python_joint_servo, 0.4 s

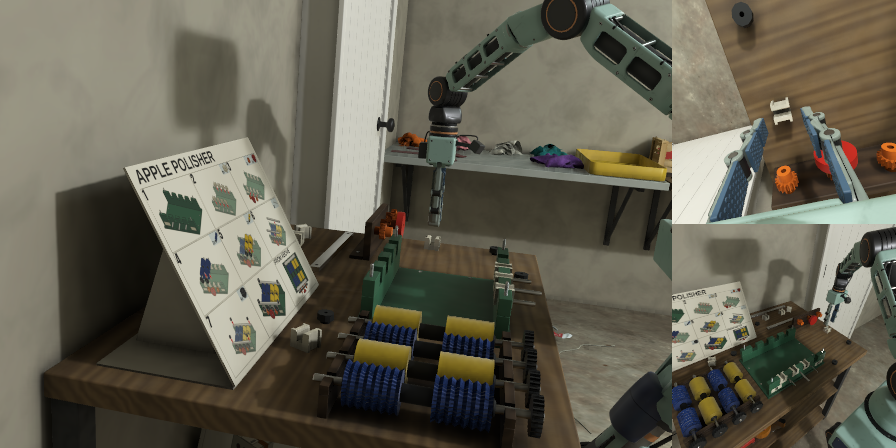R joints 25 50 -19 76 17 58 -46, 517 -348 83, -1 1 -100, 0 100 1, 50. Torso joints 366. Base. Camera 422 1154 400, 21 -95 -23, -97 -23 7
arm.servo_j([0.429, 0.874, -0.323, 1.321, 0.296, 1.004, -0.810])
arm.gripper.move(0.050)
torso.move(0.366)
base.move(0.000, 0.000, 0.000)

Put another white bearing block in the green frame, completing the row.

arm.servo_j([0.434, 0.881, -0.322, 1.323, 0.304, 0.986, -0.803])
